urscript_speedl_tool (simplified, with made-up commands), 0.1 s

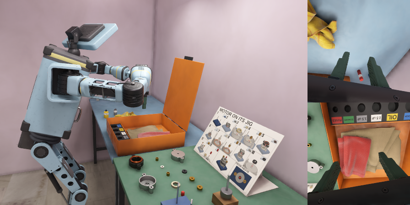R -63 381 1250, 0 100 0, -52 0 85, 81. L -79 485 1752, 31 95 5, 80 -29 53, 39. Base. Camera 642, 1 28 96, 100 -5 0

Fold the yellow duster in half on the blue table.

right: speedl(in_tool([0.000, 0.000, 0.000, 0.00, 0.00, 0.00]), a=5)
right: rq_move(67)
left: speedl(in_tool([0.054, -0.061, -0.039, 0.43, 0.19, 0.29]), a=5)
left: rq_move(164)
set_base([0.000, 0.000, 0.00])
